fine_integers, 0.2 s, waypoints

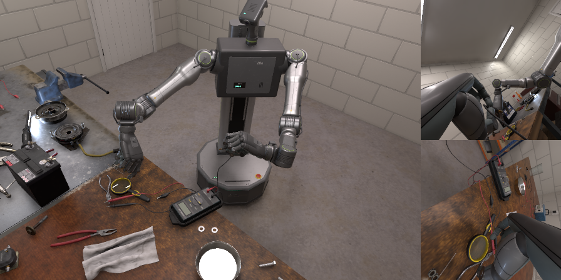R 733 -613 967, 16 -53 -83, 68 67 -29, 45, tips 18 11 148, 18 97 149, 8 52 88, -12 47 78, -25 46 71. L 709 -205 1051, -10 -87 -48, 19 46 -87, 0, tips 21 -44 128, 22 -63 130, 8 -54 74, -12 -51 67, -26 -50 60. Camera 1544 -343 1843, -74 7 -66, 6 100 4
73346,-61315,96650,9560,25414,-6495,4535,1842,1102,14830,1821,9667,14915,771,5167,8793,-1204,4746,7830,-2524,4611,7110,70947,-20539,105112,3381,26675,-15907,0,2063,-4416,12770,2238,-6329,12968,784,-5374,7413,-1196,-5112,6682,-2622,-4982,6030

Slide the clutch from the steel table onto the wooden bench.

69054,-66768,98146,8164,26578,-6774,3535,1842,1765,14833,1821,8767,14915,771,5167,8693,-1213,4755,7818,-2524,4611,7010,70917,-20574,105126,3390,26679,-15904,11,2156,-5398,12293,2414,-5378,12424,784,-5291,7472,-1210,-5140,6674,-2576,-4984,6019
